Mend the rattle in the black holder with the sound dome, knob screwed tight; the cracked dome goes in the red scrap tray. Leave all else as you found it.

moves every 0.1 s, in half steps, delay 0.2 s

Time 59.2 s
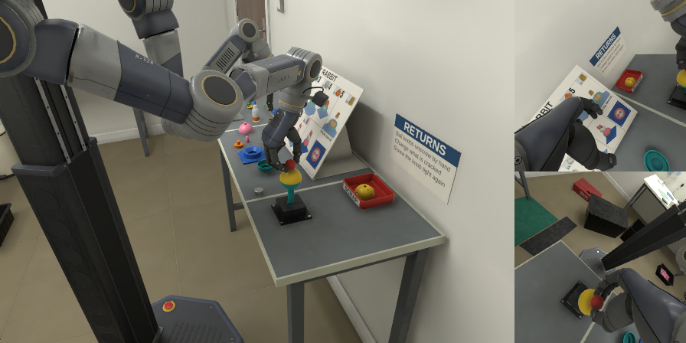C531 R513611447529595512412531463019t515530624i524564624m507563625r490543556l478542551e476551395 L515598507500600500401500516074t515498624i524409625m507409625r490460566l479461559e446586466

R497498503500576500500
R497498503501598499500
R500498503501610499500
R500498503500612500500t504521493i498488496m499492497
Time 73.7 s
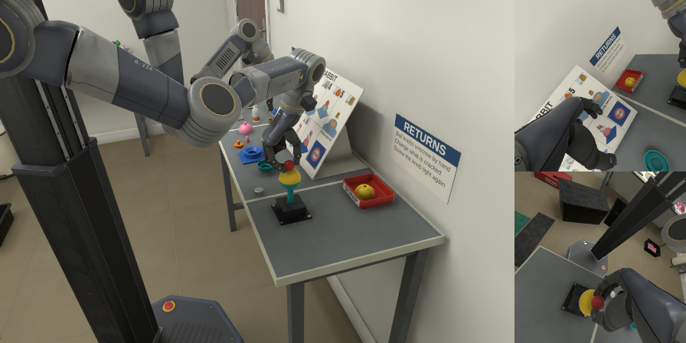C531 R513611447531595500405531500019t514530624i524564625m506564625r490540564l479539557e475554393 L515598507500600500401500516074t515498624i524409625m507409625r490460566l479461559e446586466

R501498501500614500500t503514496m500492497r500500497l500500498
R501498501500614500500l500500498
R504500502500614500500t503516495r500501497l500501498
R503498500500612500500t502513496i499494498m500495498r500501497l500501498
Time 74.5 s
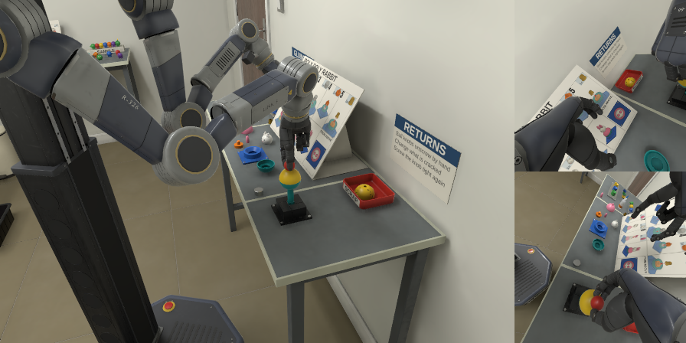C531 R513611447499595469500531595020t515529624i524564625m507564625r490541557l478541552e464568382 L515598507500600500401500516074t515498624i524409625m507409625r490460566l479461559e447586466

R500498494500612500500r500502499
R499498493500614500500
R499498493500614500500t503514496i498493498m500494498
R499500493500614500500t503516496i498492498m500493498
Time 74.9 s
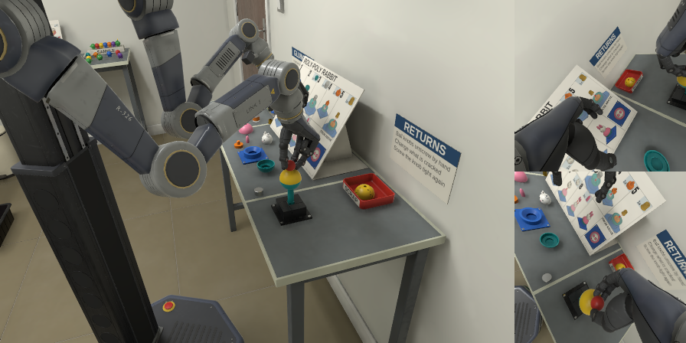C531 R513611447474595482578531555020t515529624i524564625m506564625r490542556l478541551e458573383 L515598507500600500401500516074t515498624i524409625m507409625r490460566l479461559e447586466

R497500494499614499500t503517495i498491497m500492497
R496498493500612500500t503515496i499492498m500493498
R495498494500612500500t503516495i499491497m500493497
R495498494499614501500t502514496i499492498m500494498
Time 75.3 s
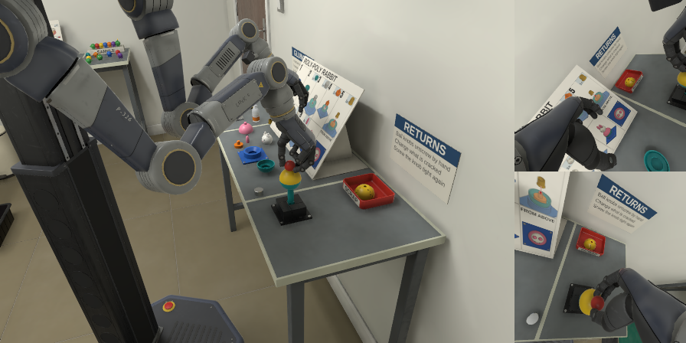C531 R513611446470595508592531478019t516529624i524564625m506564625r490543555l478541550e456574389 L515598507500600500401500516074t515498624i524409625m507409625r490460566l479461559e447586466

R493498495500614500500t502511497i498494498m500495498e512476546
R492500497500612500500e511476542
R492500497500612500500
R490498498500608500500t502512497i499493498
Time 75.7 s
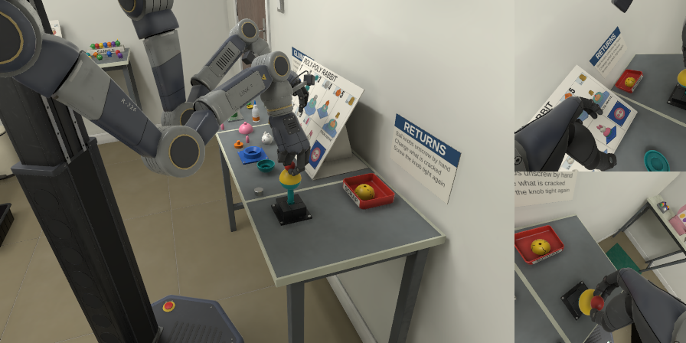C531 R513611446486595527544531416019t516529624i524564625m506564625r490543555l478541550e456571399 L515598507500600500401500516074t515498624i524409625m507409625r490460566l479461559e446586466

R492498500500588500500
R494498500500562500500
R496498498500532500500
hold
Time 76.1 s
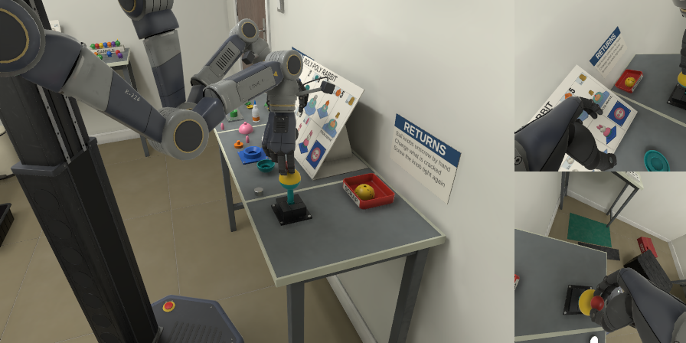C531 R513611446509595530474531409020t516529624i524564625m506564625r490543555l478541550e458567407 L515598507500600500401500516074t515498624i524409625m507409625r490460566l479461559e447586466

hold
Rt501509498i499495499m500496499
R499498499500492500500t500503500i500498500m500499500
R500498497500472500500t500499500i500501500m500501500
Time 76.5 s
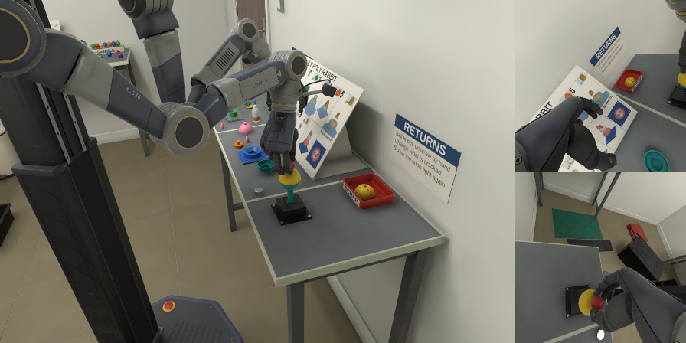C531 R513611446512595528461531413020t516529624i524564625m506564625r490543555l478541550e458566409 L515598507500600500401500516074t515498624i524409625m507409625r490460566l479461559e446586466

R502500496501450499500t500498500i500502500m500502500
R503500497501422499500t500497500i500503500m500503500
R503498497500398500500t500496500i500504500m500504500
R504498499500388500500t500496500i500505500m500505500r500498504l500499503
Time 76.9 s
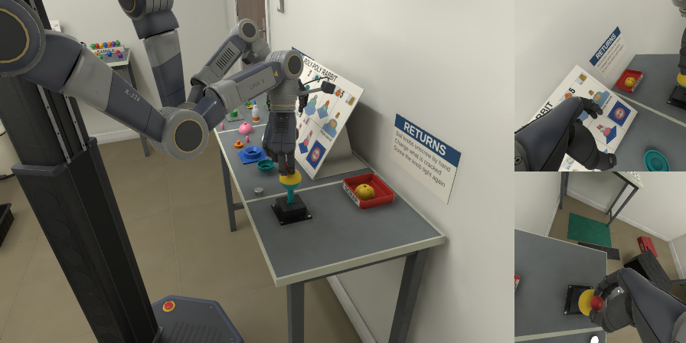C531 R513611446507595530479531407023t516527625i524566626m506565625r490543555l478541550e457567407 L515598507500600500401500516074t515498624i524409625m507409625r490460566l479461559e447586466

R504500502500386500500t499497500e498518450
R503500503500386500500r500498507l501498506
R500498503500386500500r500500504l501499503
R498498504500386500500r500500502
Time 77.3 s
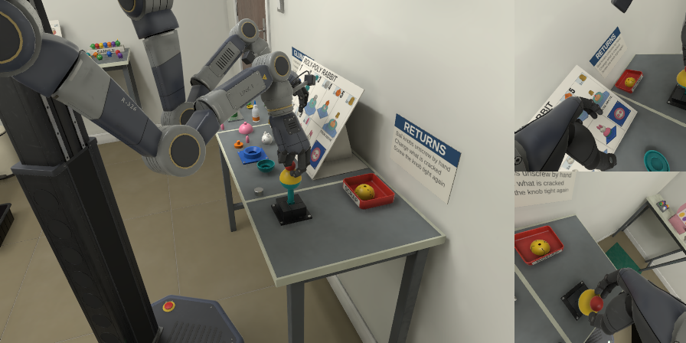C531 R513611446480595524560531426033t515522625i524571626m506571625r490541559l478540553e457572398 L515598507500600500401500516074t515498624i524409625m507409625r490460566l479461559e446586466

R498498504500386500500r500500502l500500502
R498498504501386499500
R497500505501386499500e510498464
R496500504500386500500r500500502l500500502
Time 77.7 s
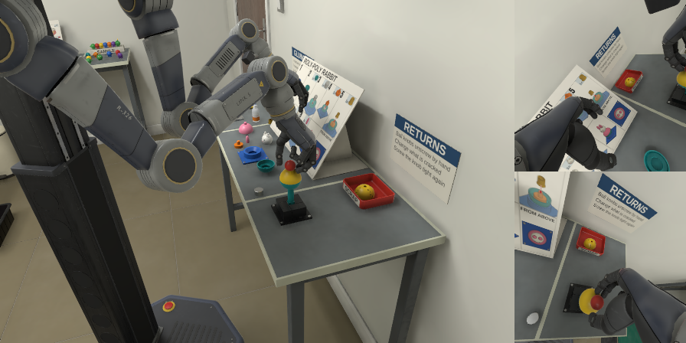C531 R513611447469595504594531487034t515522625i524571626m506571625r490541563l479539556e456574389 L515598507500600500401500516074t515498624i524409625m507409625r490460566l479461559e446586466

R494498503500388500500
R494498503500388500500
R493498501501386499500r500499501
R492498500501386499500
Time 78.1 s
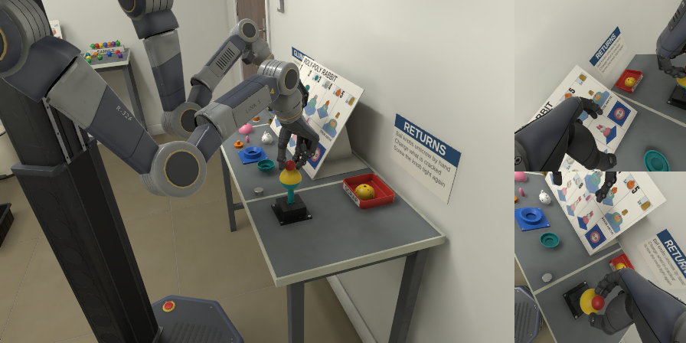C531 R513611447476595479572531562034t515522625i524571626m506571625r490541565l478539559e459573382 L515598507500600500401500516074t515498624i524409625m507409625r490460566l479461559e447586466

R492498500500386500500
R493498498500386500500
R492498497500386500500
R490500495500386500500
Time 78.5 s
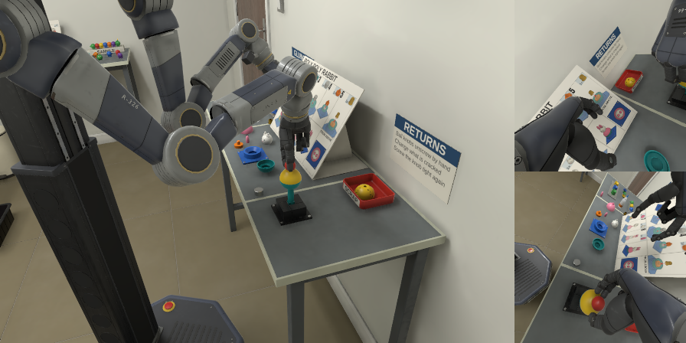C531 R513611447500595469500531595034t515522625i524571626m506571625r490540566l478539559e465567382 L515598507500600500401500516074t515498624i524409625m507409625r490460566l479461559e447586466

R492498494501386501500
R495498494501386501500
R496498493500386500500
R496498493500386500500
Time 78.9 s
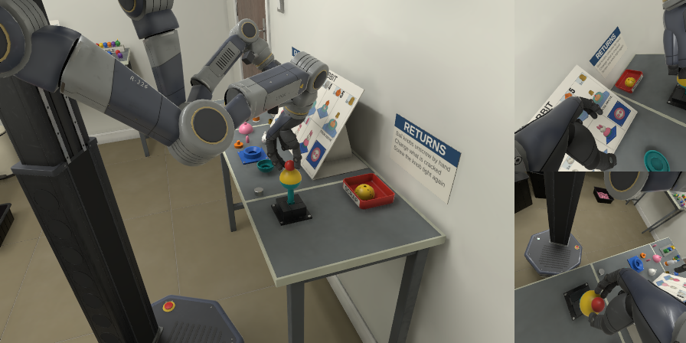C531 R512611447525595482422531555034t515522625i524571626m506571625r490540566l478539559e472559387 L515598507500600500401500516074t515498624i524409625m507409625r490460566l479461559e446586466

R498498491500390500500e515470519
R499498493500412500500e512476511
R499500496500438500500
R497500497500468500500
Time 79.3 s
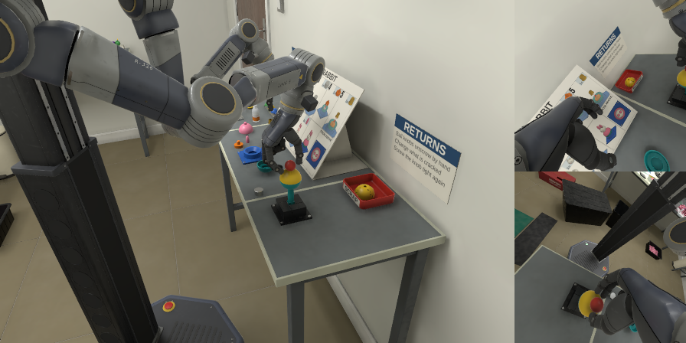C531 R513611446530595506407531480034t515522625i524571626m506571625r490540566l478539559e475553393 L515598507500600500401500516074t515498624i524409625m507409625r490460566l479461559e446586466

hold
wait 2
R497498500500502500500t500506500i500494500m500495500
R497498500500504500500
R497500500500504500500t500506500i500494500m500495500
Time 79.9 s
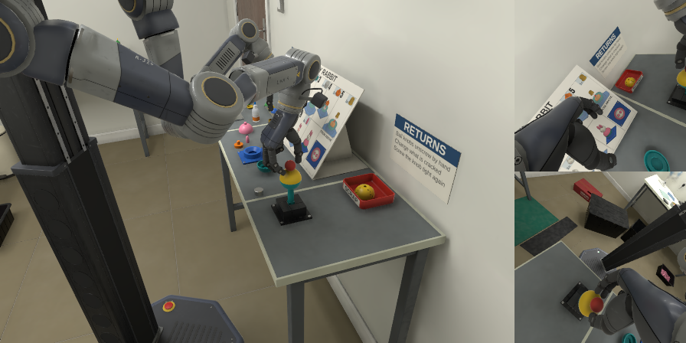C531 R513611446528595512413531462034t515522625i524571626m506571625r490540566l478539559e476551393 L515598507500600500401500516074t515498624i524409625m507409625r490460566l479461559e447586466

R499500499501504499500t500502500i500498500m500499500
R497498497501506499500t500508498i499496499m500497499r500500499
R497498497500510500500t501515496i499493498m500494498r500500497l501500497
R497500500500528500500t501510497i499495498m500496498
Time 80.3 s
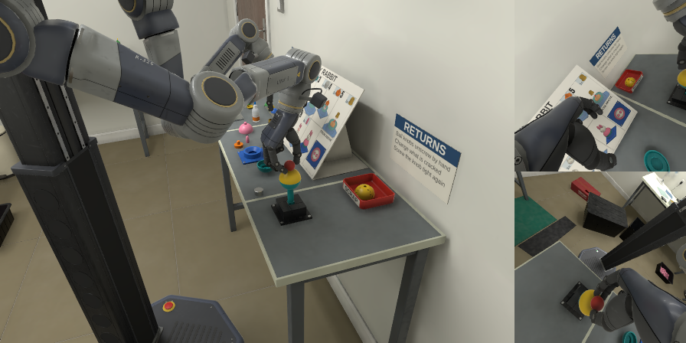C531 R513611447529595511412531464023t515527625i524565626m506566626r490540566l478539559e476551394 L515598507500600500401500516074t515498624i524409625m507409625r490460566l479461559e447586466

R497498503500550500500t501510497i499494498m500495498r500500497
R497498503500578500500t502512496i499493498m500494497r500500497l501500498
R496498504500600500500t502514496i499492498m500493498l501500498
R498500504501610499500t502515496r500500497l500500498
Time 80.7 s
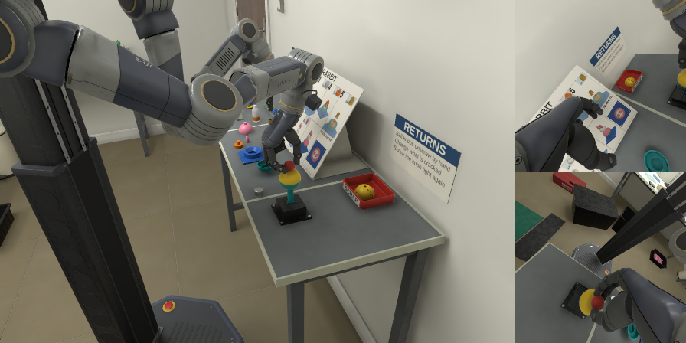C531 R513611446530595507407531478020t515529624i524565625m506565625r491540563l479539557e476552393 L515598507500600500401500516074t515498624i524409625m507409625r490460566l479461559e447586466

R500500503501614499500m500493498r499500497l500500498
R500498503500614500500l500500498e481532466
R501498501500614500500t502516495i499492498r500501498l500501498
R504498502500612500500
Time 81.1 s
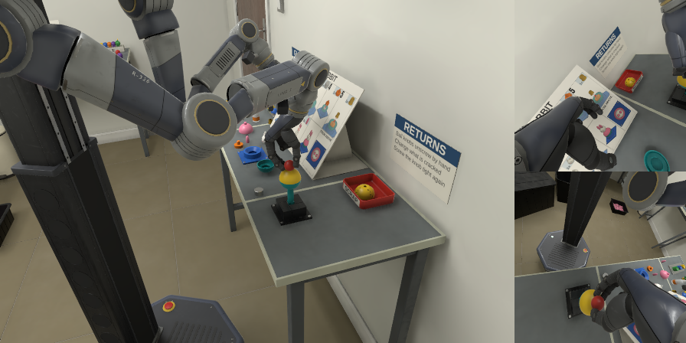C531 R513611447525595482423531555020t515530624i524564625m506565625r491540560l479539554e472559388 L515598507500600500401500516074t515498624i524409625m507409625r490460566l479461559e447586466

R503498500500612500500t502514496r500501498l500501499
R503498497499614499500
R503498497499614499500t503515496m500492497r499501499l500501499
R503500497500612500500t503516495
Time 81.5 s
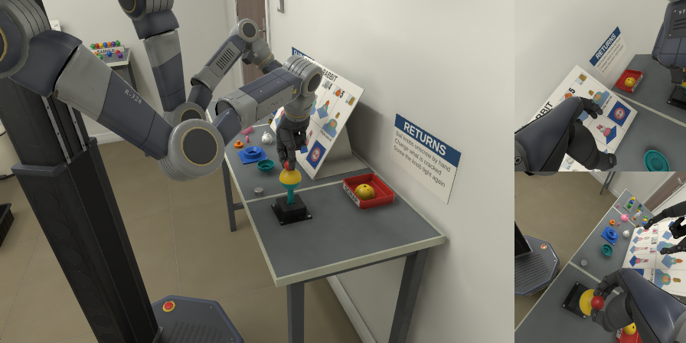C531 R513611447503595469490531595020t515530624i524564625m506565625r490541557l479541552e467566383 L515598507500600500401500516074t515498624i524409625m507409625r490460566l479461559e447586466

R502500496501612499500t503518494i498491497r500502499
R500500494500614500500t502517495
R500498494500614500500
R500498494500614500500
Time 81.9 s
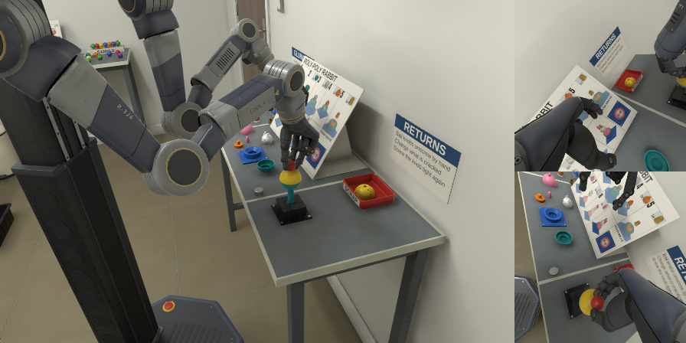C531 R513611447481595475557531576019t515530624i524564625m506565625r490541556l478541551e459573382 L515598507500600500401500516074t515498624i524409625m507409625r490460566l479461559e447586466

R499498493500614500500e497498527
R498498491499614501500
R496498493499612501500
R495500494500612500500
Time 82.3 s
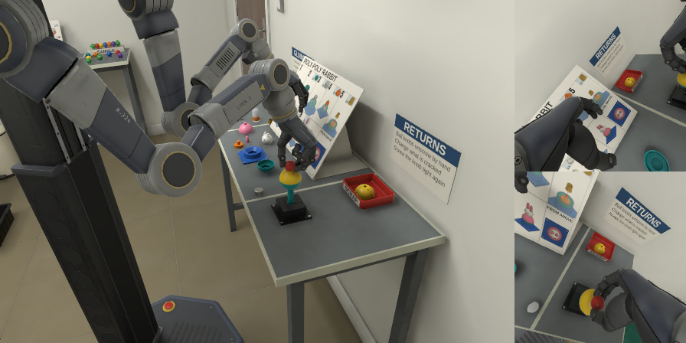C531 R513611446469595501595531498019t515530624i524564625m506565625r490543556l478541551e456575387 L515598507500600500401500516074t515498624i524409625m507409625r490460566l479461559e447586466

R493500495499614499500
R493498495500614500500
R492498497500612500500
R492498497500612500500
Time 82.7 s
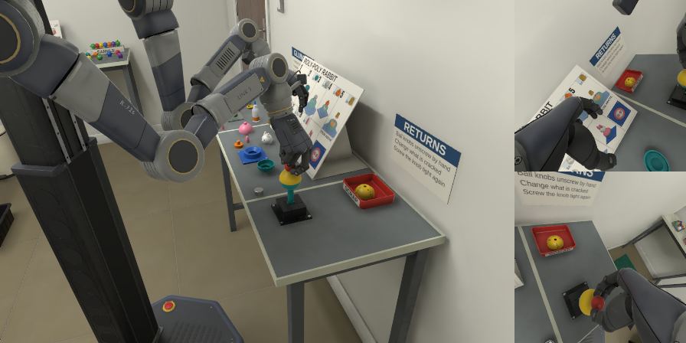C531 R513611446480595524561531427019t515530624i524564625m506565625r490543556l478541551e456572396 L515598507500600500401500516074t515498624i524409625m507409625r490460566l479461559e446586466

R492498497500608500500
R493498498500588500500
R494498500500562500500
R496498498500532500500
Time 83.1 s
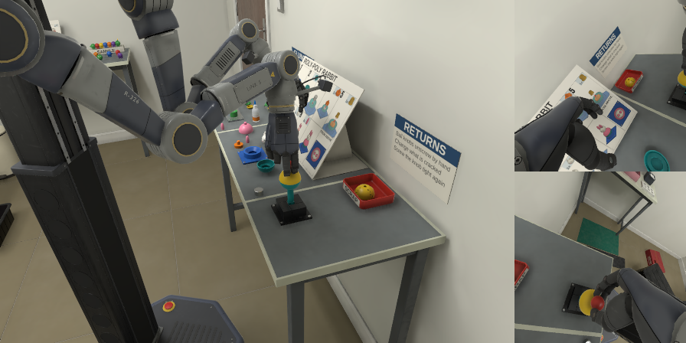C531 R513611446504595531487531406019t515530624i524564625m506565625r490543556l478541551e457568406 L515598507500600500401500516074t515498624i524409625m507409625r490460566l479461559e446586466

hold
hold
R497498497500498500500t502513496i499493498m499494497
R499498499500492500500t500505499i500498499m500498499
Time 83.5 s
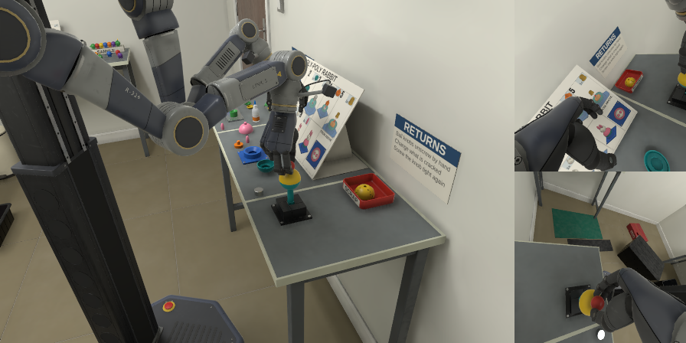C531 R513611446513595528461531413019t515530624i524564625m506565625r490543556l478541551e457566409 L515598507500600500401500516074t515498624i524409625m507409625r490460566l479461559e446586466

R499498499500472500500t500499500i500501500m500501500e505504485
R500498497501448499500t500498500i500502500m501502500
R503498497501420499500t500497500i500503500m500503500
R504500499500396500500t500496500i500504500m500504500
